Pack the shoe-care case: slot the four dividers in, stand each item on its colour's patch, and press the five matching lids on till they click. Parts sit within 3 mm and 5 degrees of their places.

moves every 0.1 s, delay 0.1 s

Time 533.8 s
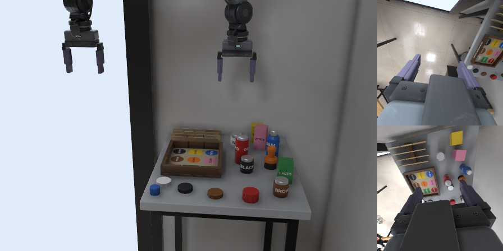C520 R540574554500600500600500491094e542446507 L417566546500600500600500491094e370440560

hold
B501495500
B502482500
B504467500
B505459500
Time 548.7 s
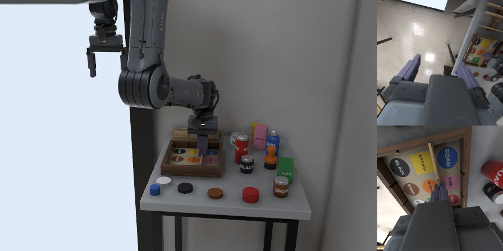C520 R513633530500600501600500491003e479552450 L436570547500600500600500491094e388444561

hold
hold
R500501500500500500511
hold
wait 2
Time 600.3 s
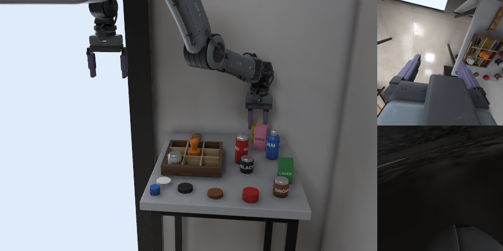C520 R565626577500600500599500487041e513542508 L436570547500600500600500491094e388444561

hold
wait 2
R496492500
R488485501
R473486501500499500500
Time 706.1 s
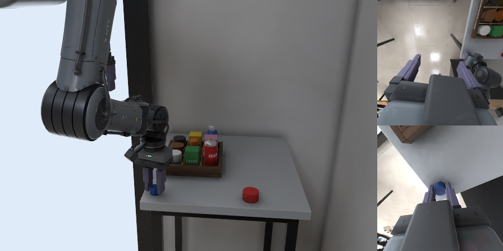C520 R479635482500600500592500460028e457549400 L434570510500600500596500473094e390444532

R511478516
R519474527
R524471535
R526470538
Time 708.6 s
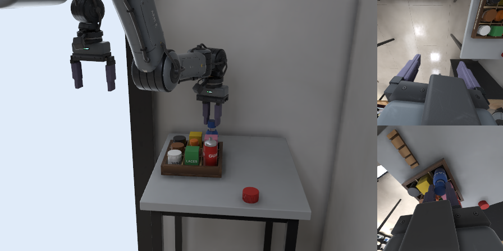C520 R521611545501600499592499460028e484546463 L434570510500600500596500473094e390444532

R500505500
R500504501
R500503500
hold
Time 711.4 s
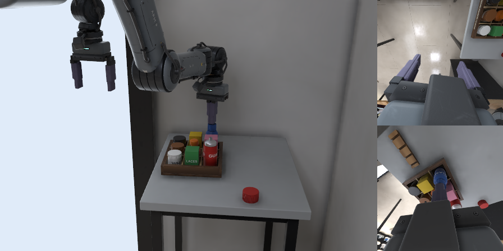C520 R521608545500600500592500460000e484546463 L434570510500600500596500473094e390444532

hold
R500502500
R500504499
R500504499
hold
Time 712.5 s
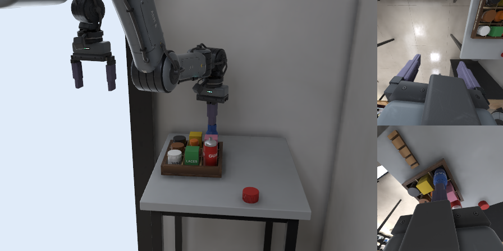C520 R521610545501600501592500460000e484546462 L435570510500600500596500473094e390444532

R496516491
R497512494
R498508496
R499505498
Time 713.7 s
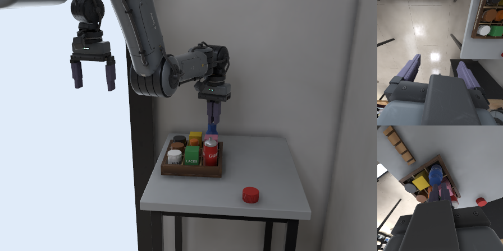C520 R524606536500600500591500458023e483550453 L434570510500600500596500473094e389444532

R519501443500505501530
R519505442499504501500
R519511443499504500500
R518519446500504500500
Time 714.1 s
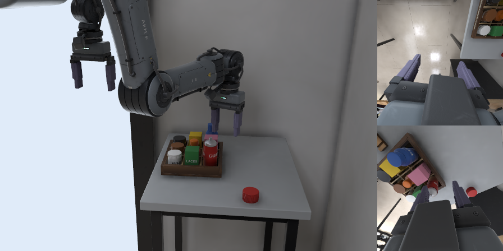C520 R533608511500600500588500452060e478554436 L434570510500600500596500473094e389444532

R517525448500504500500
R516528449499504500500
R516528450499504499500
R515525456500504499500
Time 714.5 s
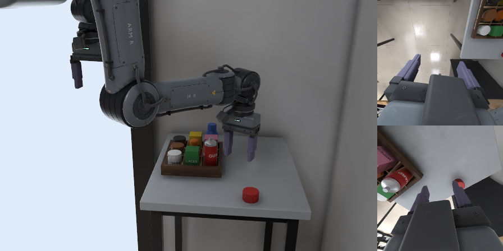C520 R541619487500600500585500447060e471555429 L434570510500600500596500473094e389444532

R511521466500503500500
R507518479
R504515489
R502508496
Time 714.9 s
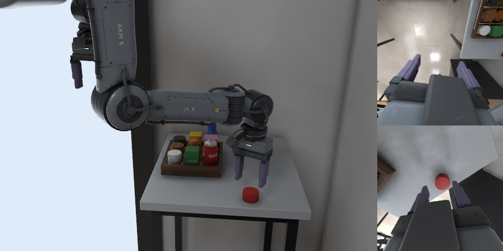C520 R545628474500600500583500444060e469555429 L434570510500600500596500473094e390444532

hold
hold
hold
hold
R501507500
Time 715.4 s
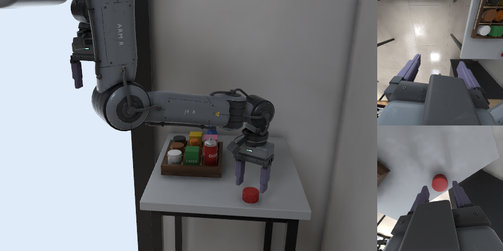C520 R545629474500600500583500444060e469555429 L434570510500600500596500473094e390444532

R501513501500501500500
R500513501
R500511501
R500508500
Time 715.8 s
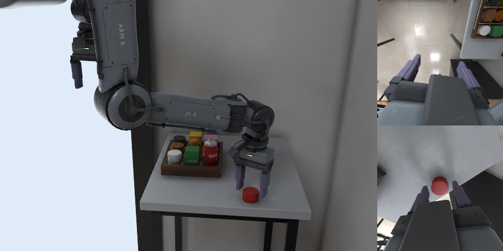C520 R546634474500600500582500443060e471555430 L434570510500600500596500473094e390444532

R500505500
hold
R500501500
R500501500500500500479
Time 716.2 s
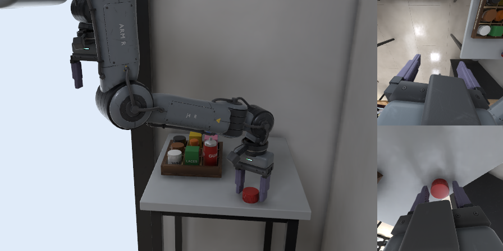C520 R546636474500600500582500443060e471555430 L434570510500600500596500473094e390444532

hold
hold
hold
hold
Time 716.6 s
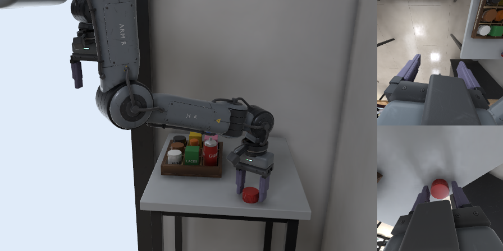C520 R546636474500600500582500443043e471555430 L434570510500600500596500473094e390444532

hold
hold
hold
R499492502
R496484506
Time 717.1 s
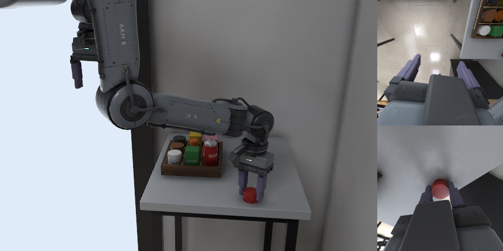C520 R546635474500600500582500443042e471555430 L434570510500600500596500473094e390444532

R490477516
R484472525
R479468533
R477467536
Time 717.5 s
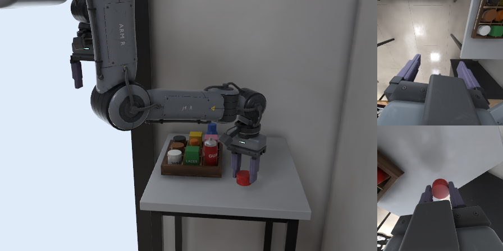C520 R539622485500600500582500443042e469555428 L434570510500600500596500473094e390444532

R476467538
R476467538500501500500
R476468538
R477471536
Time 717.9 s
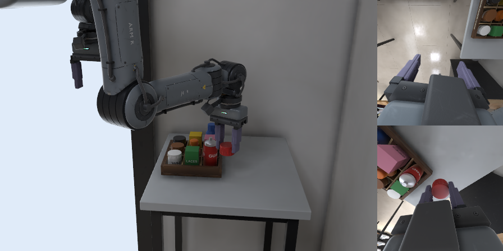C520 R528608501501600500582499443042e475555429 L434570510500600500596500473094e390444532

R479482533
R481493528
R487502519
R493507511
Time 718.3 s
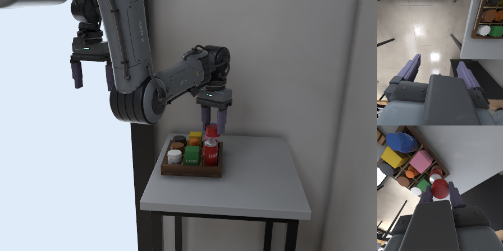C520 R519604514500600500582499443042e478554434 L434570510500600500596500473094e390444532

R497506505
hold
hold
hold
hold
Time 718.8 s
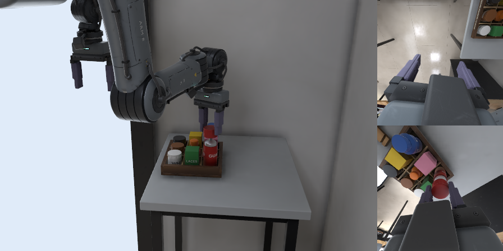C520 R519605515500600500582500443042e478554435 L434570510500600500596500473094e390444532

R501508499
R501515499
R500514500501500500500
R500510500
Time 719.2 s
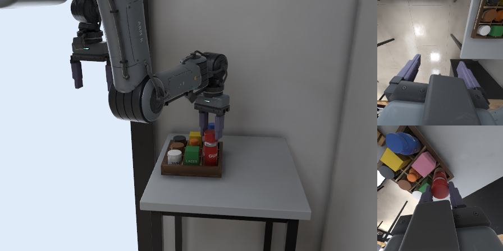C520 R519610514500600500582500443042e476554435 L434570510500600500596500473094e390444532

R500507500
R500506500
hold
hold
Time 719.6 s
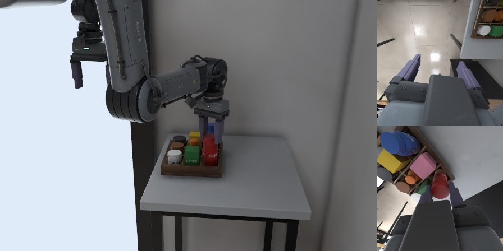C520 R519612514500600501582500443043e475554436 L434570510500600500596500473094e390444532

R500501500500500500510
R500501500500500500507
hold
hold
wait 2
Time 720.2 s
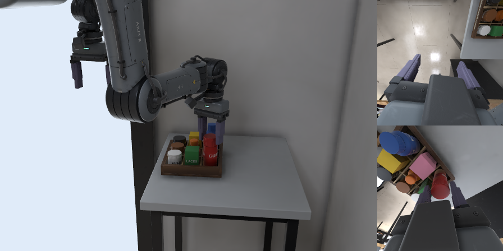C520 R519612514500600501582500443050e475554436 L434570510500600500596500473094e390444532

R500499500
R500494500
R500489500
R500488500
R500491499
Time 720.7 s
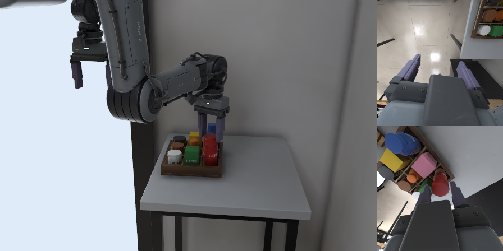C520 R519608514500600501582500443050e476554435 L434570510500600500596500473094e390444532

R500495500
hold
hold
R500500500500500500468
hold
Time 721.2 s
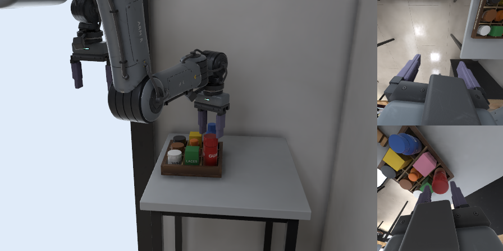C520 R519607514500600501582500443050e476554435 L434570510500600500596500473094e390444532

hold
hold
hold
hold
hold
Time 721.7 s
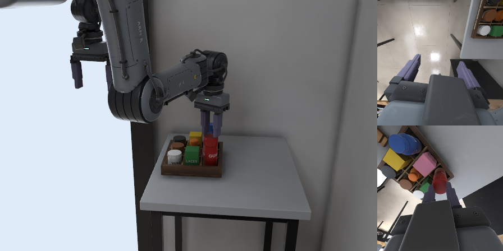C520 R519607514500600501582500443018e476554435 L434570510500600500596500473094e390444532

hold
hold
R500502500
R500504500
R500504499
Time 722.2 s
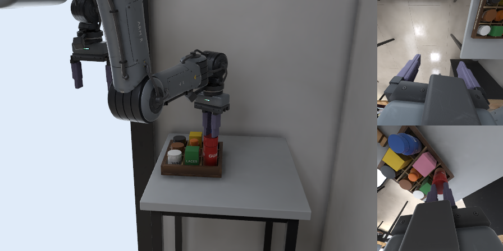C520 R519608514500600501582500443018e476554435 L434570510500600500596500473094e390444532

R500503499
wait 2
R498507498
R498510496
R497514495
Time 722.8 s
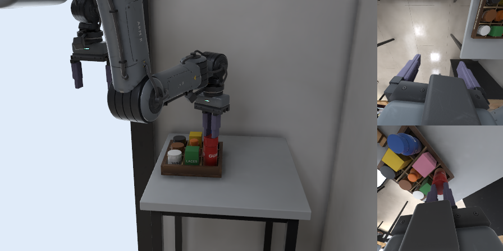C520 R519608514500600501582500443018e476554435 L435570510500600500596500473094e390444532

R496517494
R496518493
R496517493
R497513495
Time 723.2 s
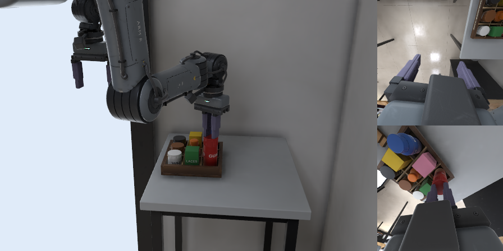C520 R519608514501600502582500443018e475554434 L435570510500600500596500473094e390444532

R498509497
R499506498
R499503499
hold
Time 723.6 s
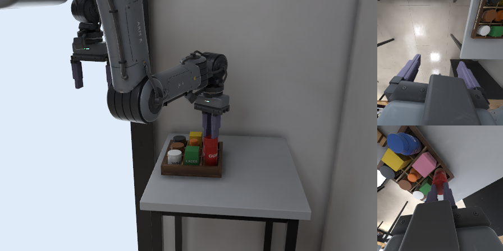C520 R519608514500600501582500443018e476554435 L434570510500600500596500473094e390444532

R500503499
hold
hold
R496494498
R490486495501500499540
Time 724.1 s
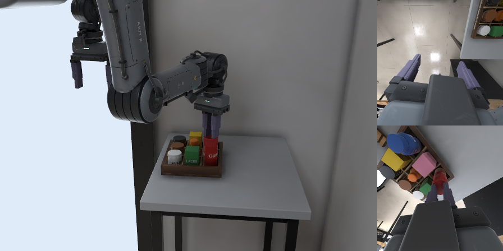C520 R519607514500600501582500443018e476554434 L434570510500600500596500473094e390444532

R477483490504500496540
R463485483507500494540
R452486478509500493540e501496443
R448485477510500493540e518490440
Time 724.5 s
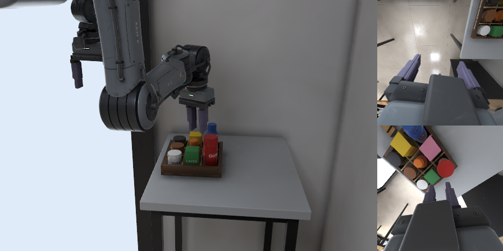C520 R504600507508599510582499442042e476554416 L434570510500600500596500473094e389444532

R452486480510500494540e535485450
R460488483508500495537
R471492488506500497500
R482495493504500498500
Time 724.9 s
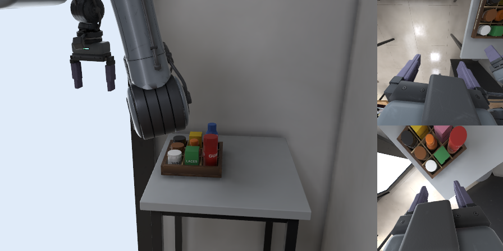C520 R486595499516596523582500442081e496546401 L434570510500600500596500473094e389444532

R490498497
hold
hold
hold
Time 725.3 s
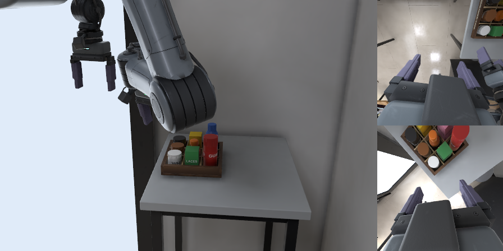C520 R483594498517596524582500442093e501545401 L434570510500600500596500473094e389444532

R501500500
hold
hold
hold
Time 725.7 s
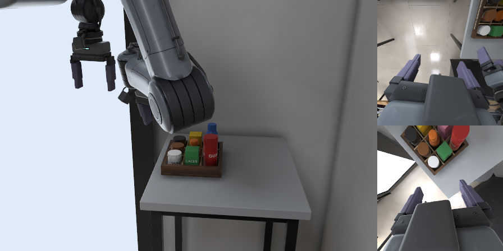C520 R483594498517596524582500442093e501545401 L434570510500600500596500473094e390444532

hold
hold
hold
hold
